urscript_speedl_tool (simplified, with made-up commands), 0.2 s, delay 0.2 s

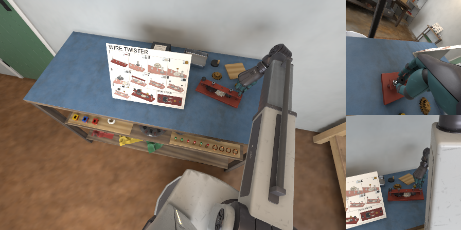R 368 722 512, 0 100 0, -94 0 -33, 18, tips 15 30 122, 24 63 123, 6 63 123, -8 29 64, -17 31 57. Base. Head 34 63. Camera 1663, 0 89 45, 100 0 0

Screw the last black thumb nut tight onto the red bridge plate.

speedl(in_tool([0.005, -0.001, 0.023, 0.00, 0.00, 0.00]), a=5)
rq_move(246)
set_thumb([0.000, 0.000, 0.000])
set_index([0.000, 0.000, 0.000])
set_middle([0.000, 0.000, 0.000])
set_ring([0.000, 0.000, 0.000])
set_little([0.000, 0.000, 0.000])
set_base([0.000, 0.000, 0.00])
set_head([0.00, 0.00])
